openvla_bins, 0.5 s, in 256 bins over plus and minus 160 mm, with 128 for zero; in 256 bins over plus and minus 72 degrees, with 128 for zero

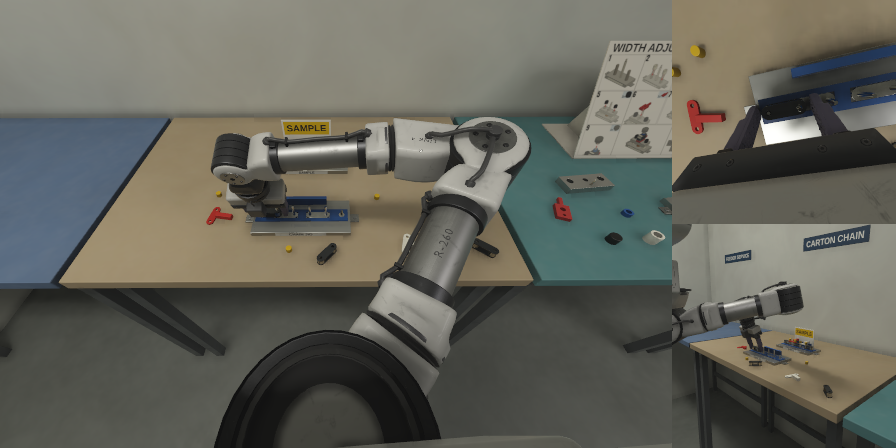R -161 -31 636, 0 32 95, 100 -2 0, 68. Camera 509, 0 -62 -78

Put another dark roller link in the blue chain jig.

130 109 101 128 127 127 157
